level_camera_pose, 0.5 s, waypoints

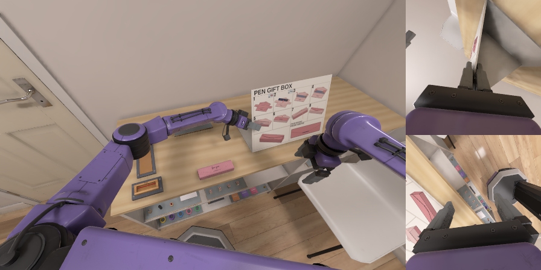R 356 480 233, 0 100 0, -13 0 -99, 94. L 248 515 450, 90 43 2, -25 50 83, 11. Base. Head 8 52. Camera 1412, 0 79 62, 100 0 0
R589620308500600500487500401094 L562629363590543502475550583011 B500500500 E500500

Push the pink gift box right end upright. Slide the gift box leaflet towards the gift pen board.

L557628361590543502475550583000
